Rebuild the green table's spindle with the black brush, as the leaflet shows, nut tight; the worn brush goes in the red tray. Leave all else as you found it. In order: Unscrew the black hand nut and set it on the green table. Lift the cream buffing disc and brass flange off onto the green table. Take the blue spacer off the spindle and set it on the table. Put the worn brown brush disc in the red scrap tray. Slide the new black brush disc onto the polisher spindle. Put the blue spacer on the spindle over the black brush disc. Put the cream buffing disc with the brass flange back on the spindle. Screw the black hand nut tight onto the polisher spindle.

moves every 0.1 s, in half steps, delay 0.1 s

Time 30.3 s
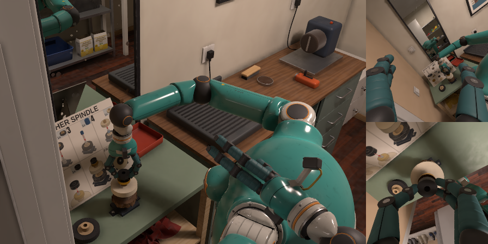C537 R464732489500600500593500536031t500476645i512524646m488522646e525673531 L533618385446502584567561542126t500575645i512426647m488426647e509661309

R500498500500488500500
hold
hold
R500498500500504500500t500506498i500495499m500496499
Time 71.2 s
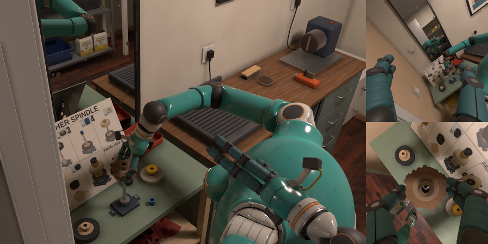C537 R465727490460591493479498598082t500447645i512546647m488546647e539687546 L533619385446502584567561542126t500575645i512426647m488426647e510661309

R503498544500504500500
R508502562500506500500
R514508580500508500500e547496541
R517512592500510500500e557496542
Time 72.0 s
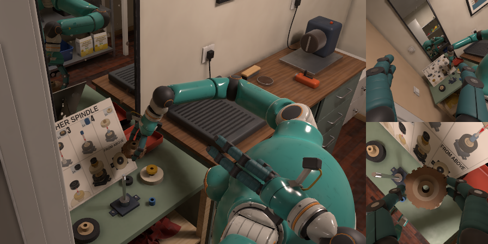C537 R471731523460591498491498600082t500447645i512546647m488546647e557687559 L533619385446502584567561542126t500575645i512426647m488426647e510661309

R521516601500512500500
R523520599500512500500
R521518599500512500500
R521518599502512500500
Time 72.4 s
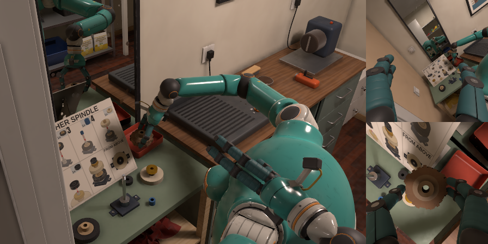C537 R476735545459591501500498600082t500447645i512546647m488546647e569687565 L533618385446502584567561542126t500575645i512426647m488426647e510661309

R519520598502512500500
R515522594500512500500e528496509
R504528578500512500500
R490532560500512500500
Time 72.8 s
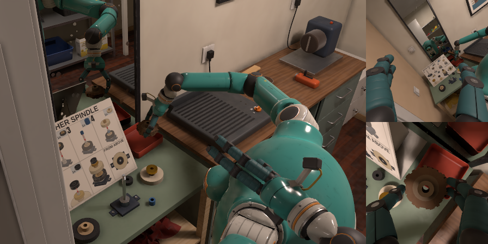C537 R479740566460591505509498600082t500447645i512546647m488546647e577687567 L533619385446502584567561542126t500575645i512426647m488426647e510661309

R471538537500512502500
R461544523500512500500
R458544513502510500500
R462538509502510500500
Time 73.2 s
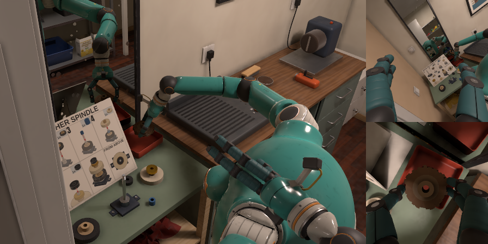C537 R473748574461592508518499598082t500447645i512546647m488546647e572691565 L533618385446502584567561542126t500575645i512426647m488426647e510661309

R474528507500508500500
R482516503
R492508502502502502500
R498502500
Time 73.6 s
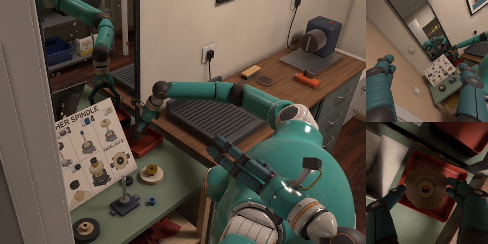C537 R468754575461591510522498598082t500447645i512546647m488546647e565695562 L533618385446502584567561542126t500575645i512426647m488426647e510661309

hold
hold
R504506498
R508512498498500498500
R510524498
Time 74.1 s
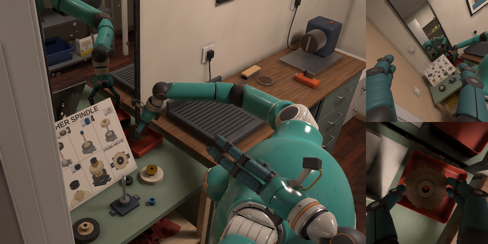C537 R468754575460591511522498597082t500447645i512546647m488546647e565695562 L533618385446502584567561542126t500575645i512426647m488426647e510661309

R510534498
R506540498
R504538498500498500500
R502530500
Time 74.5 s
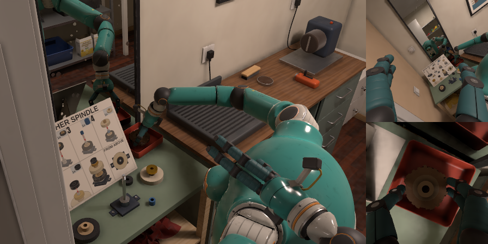C537 R470761575461592510522499597082t500447645i512546647m488546647e566698561 L533619385446502584567561542126t500575645i512426647m488426647e510661309

R500522500
R500514500
R500508500
hold
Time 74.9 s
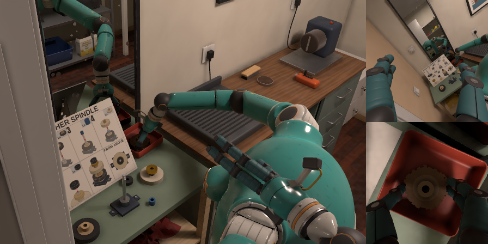C537 R470766575461592510521498598082t500447645i512546647m488546647e566701560 L533618385446502584567561542126t500575645i512426647m488426647e510661309

hold
Rt500511501i500493500m500492500
R500502500t500504500i500498500m500497500
Rt500499500i500501500m500501500
Rt500498500i500502500m500502500
R504494500t500497500i500503500m500504500
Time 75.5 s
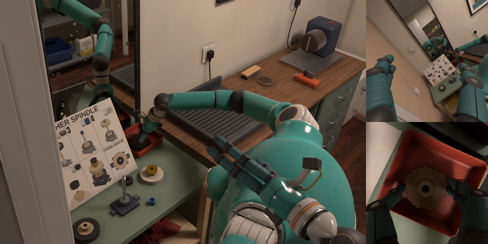C537 R470766575461592511521498598084t500446645i512547647m488546646e566701560 L533619385446502584567561542126t500575645i512426647m488426647e510661309

R510484500t500496500i500505500m500505500
R516464498500500504500t500490500i500513500m500514500e524476517
R522448493500498506500t500492500i500513500m500513500
R528436493500496510500t500496500
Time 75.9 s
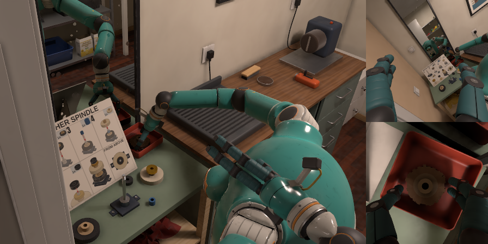C537 R472763574460591511521498598095t500440645i512553647m488552647e569699562 L533618385446502584567561542126t500575645i512426647m488426647e510661309

R532434493498496510500
R532428493500496512500m500501500
R530428491500494514500
R524436483500492514500
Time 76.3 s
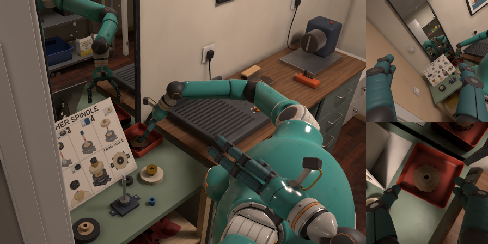C537 R478748573453588510519499598108t500437645i512562647m488562647e580692567 L533618385446502584567561542126t500575645i512426647m488426647e510661309

R515446472500492514500
R499460450500492514500
R482476432502492514500e498498500
R470488417502494512500
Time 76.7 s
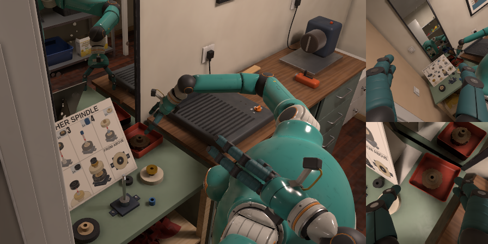C537 R481736566443582507513500599109t500436645i512562647m488562647e588688569 L533618385446502584567561542126t500575645i512426647m488426647e510661309

R461494407502494512500
R459496405502492512500
R459496405502492512500
R461496405502494508500
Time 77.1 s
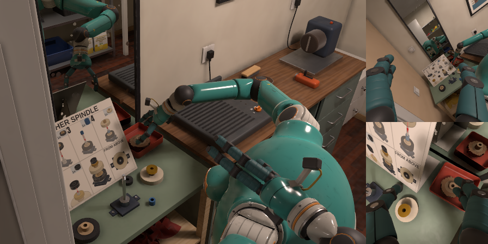C537 R473734546435576506508499600109t500436645i512562647m488562647e581692567 L533619385446502584567561542126t500575645i512426647m488426647e510661309

R459498403502494506500e437524474
R459496403502492506500e433520472
R459496403502492504500e431520466
R459498403502494502500e427518458
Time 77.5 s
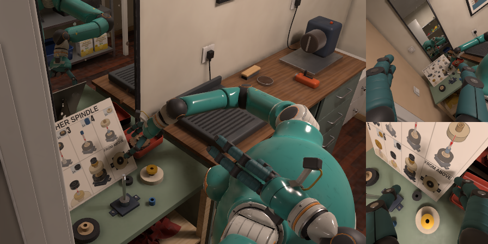C537 R464733525431572504503497600109t500436645i512562647m488562647e568698562 L533618385446502584567561542126t500575645i512426647m488426647e510661309

R459492405502494502500e427510454
R459498403502492498500e425508448
R459498405502492496500e424502444
R459494403502492494500e424494438
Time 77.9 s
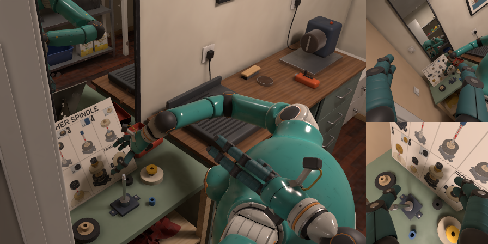C537 R455732504431572501497496600109t500436645i512562647m488562647e551701552 L533619385446502584567561542126t500575645i512426647m488426647e510661309

R461494405502494492500e428492432
R459496403502492492500e430488426
R459496403502492490500e434482422
R461498407502492488500e440480418
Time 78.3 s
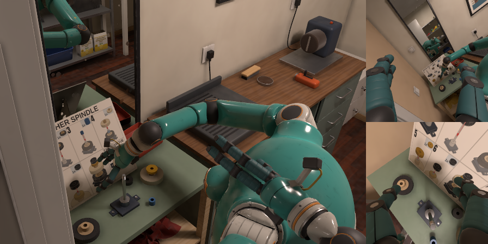C537 R445731483435576498492495600109t500436645i512562647m488562647e535699537 L533618385446502584567561542126t500575645i512426647m488426647e510661309

R463500411502492488500e448478417
R468514429502494488500
R476528447500494488500
R487546470500492486500
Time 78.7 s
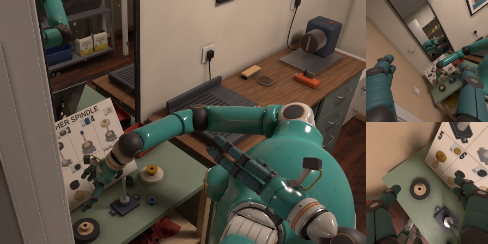C537 R437732464442582497486494599109t500436645i512562647m488562647e523695519 L533618385446502584567561542126t500575645i512426647m488426647e510661309

R494558488500492486500
R498566498500494488500
R498568500500494488500
R500562500500494488500
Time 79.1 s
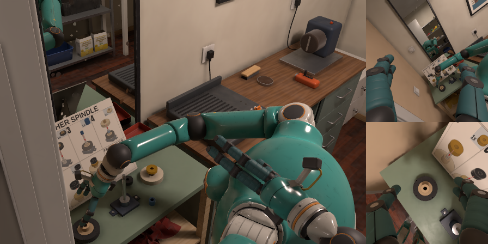C537 R436744460451587494480496598109t500436645i512562647m488562647e521698511 L533619385446502584567561542126t500575645i512426647m488426647e510661309

R500554500500496490500e499508480
R500540500500496492500e498502484
R498524500500498494500e498502486
R500512498500500496500
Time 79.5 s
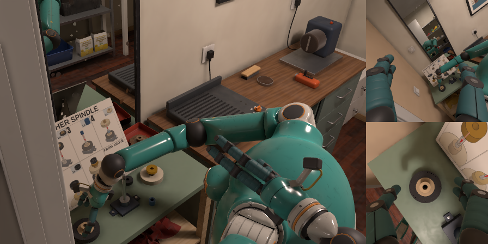C537 R436756460459591492476498597109t500436645i512562647m488562647e521700507 L533618385446501584567561542126t500575645i512426647m488426647e510661309

R500502500
hold
hold
R500506500t500505500i500497500m500496500
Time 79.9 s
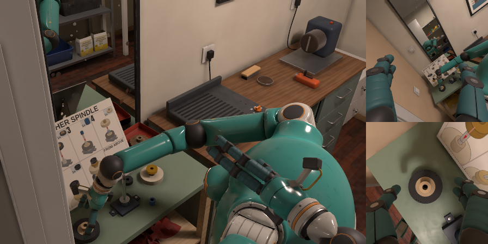C537 R436758460460591492476498597109t500436645i512562647m488562647e521701506 L533618385446502584567561542126t500575645i512426647m488426647e510661309

R500516500t500506500i500496500m500495500
R502528498500498500500i500496500m500495500
R502536498i500496500m500495500
R502536500t500502500i500496500m500495500
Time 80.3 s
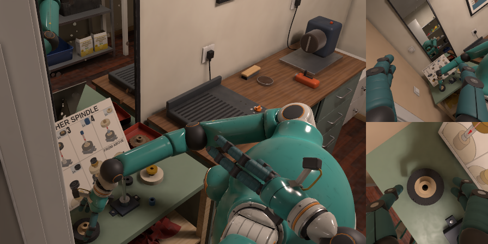C537 R436762460460591491475498597099t500442645i512558647m488557646e522703505 L533619385446502584567561542126t500575645i512426647m488426647e510661309

R502530500i500496500m500495500
R500520500t500502500i500496500m500495500
R500510500t500503500i500496500m500495500
R500504500t500504500i500495500m500494500
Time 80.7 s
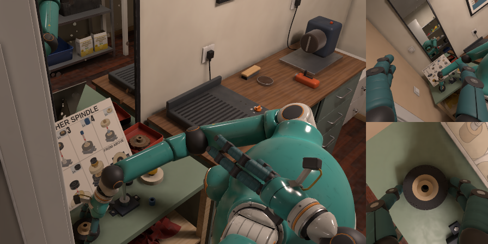C537 R436767460460591491475498597093t500444645i512554647m488552646e522706504 L533618385446502584567561542126t500575645i512426647m488426647e510661309

Rt500504500i500495500
Rt500504500i500495500m500494500
Rt500504500i500495500m500494501
Rt500499500i500500499m500494501
Ri500501500m500494501
hold
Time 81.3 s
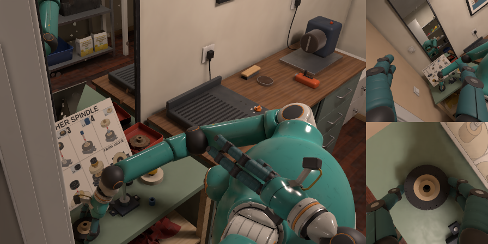C537 R436767460460591492475498597086t500447645i512549646m488550646e522706503 L533619385446502584567561542126t500575645i512426647m488426647e510661309

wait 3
Rt500502500m500499500
Rt500507500i500496500m500496500
Rt500512500i500493500m500492500
Rt500513500i500490500m500489500
hold
Rt500511500i500489500m500488500
hold
hold
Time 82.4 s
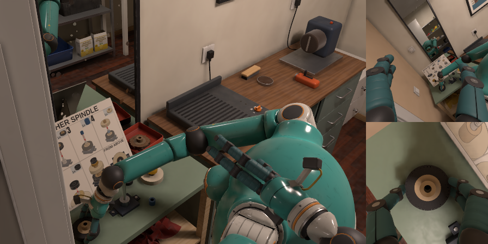C537 R436767460460591492475498597083t500450645i512549647m488550646e522706503 L533618385446502584567561542126t500575645i512426647m488426647e510661309

R500498498
R502490500
R504472504
R506454510
R517438518
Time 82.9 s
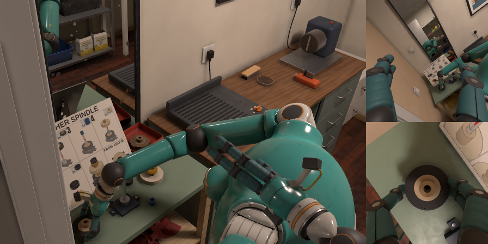C537 R437763461460591492475498597082t500450645i512549647m488549646e522705505 L533618385446502584567561542126t500575645i512426647m488426647e510661309

R525428527500502500500e504472556
R533422537
R539422545
R541420547500502498500
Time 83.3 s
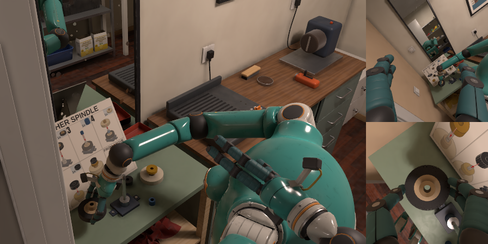C537 R443748467460591492476498597082t500450645i512549647m488549646e524700516 L533619385446502584567561542126t500575645i512426647m488426647e510661309

R543420547
R543428547
R543440547e526472555
R543458549500502498500
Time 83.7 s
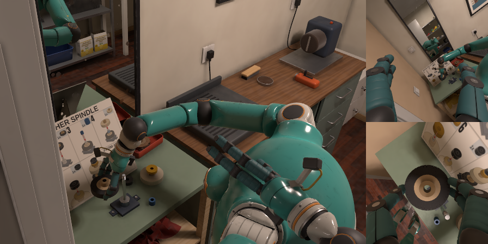C537 R452731477460591492477498597082t500450645i512549647m488549646e528694530 L533618385446502584567561542126t500575645i512426647m488426647e510661309

R543474549
R541494543
R535502537500502500500
R525504527
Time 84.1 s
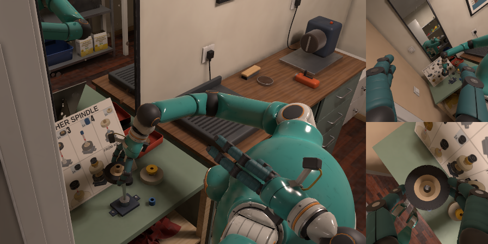C537 R461727487460591493478498598082t500450645i512549647m488549646e535692541 L533619385446502584567561542126t500575645i512426647m488426647e510661309

R515502518
R506500508
hold
hold
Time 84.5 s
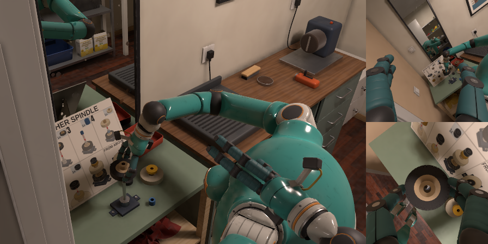C537 R464727490460591493479498598082t500450645i512549647m488549646e539693544 L533618385446502584567561542126t500575645i512426647m488426647e510661309

hold
R500502496
R500506492
R500508494
R500510498
R502510500
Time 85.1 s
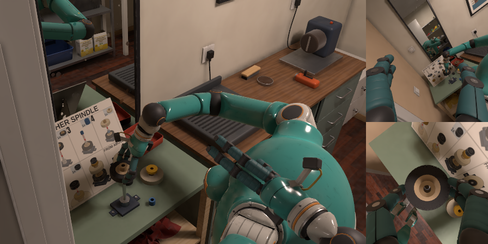C537 R464728489460591493479498598082t500450645i512549647m488549646e539694544 L533618385446502584567561542126t500575645i512426647m488426647e510661309

R502512500
R500512500
R500512498
hold
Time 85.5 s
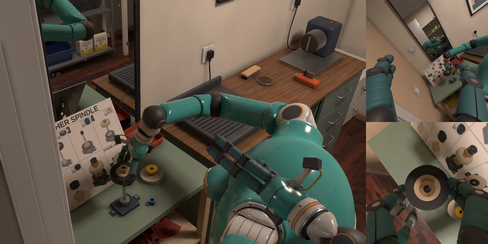C537 R464731489460591493479498598082t500450645i512549647m488549646e540695544 L533618385446502584567561542126t500575645i512426647m488426647e510661309

R500502500
hold
hold
R500510500
R500522500
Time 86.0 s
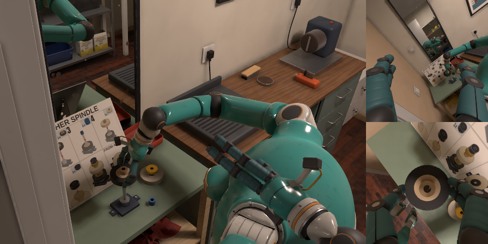C537 R464732489460591493479498598082t500450645i512549647m488549646e540696544 L533618385446502584567561542126t500575645i512426647m488426647e510661309

R500538500
R500552500e508522500
R500562500e510526500
R500562502e512530496
